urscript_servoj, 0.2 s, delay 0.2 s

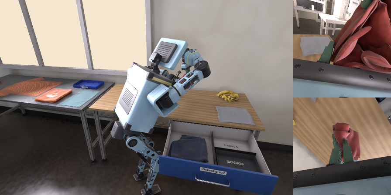R joints 149 7 -87 86 107 -97 149, 465 28 534, 22 -3 -97, -91 -37 -20, 7. L joints 109 55 -90 124 -138 0 -140, 491 37 439, 35 -93 -6, -94 -35 1, 40. Torso joints 394. Base. Camera -472 -1144 1031, 36 82 -44, 91 -42 -3
servoj([2.5938, 0.1214, -1.5239, 1.5049, 1.8744, -1.6988, 2.5965]) # right
rq_move(239) # right
servoj([1.8999, 0.9558, -1.5759, 2.1566, -2.4014, -0.0059, -2.4517]) # left
rq_move(162) # left
set_torso([0.394])
set_base([0.000, 0.000, 0.0000])

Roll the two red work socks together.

servoj([2.5850, 0.1165, -1.5297, 1.4940, 1.8644, -1.6933, 2.5890]) # right
rq_move(238) # right
rq_move(208) # left
set_base([0.000, 0.000, 0.0005])
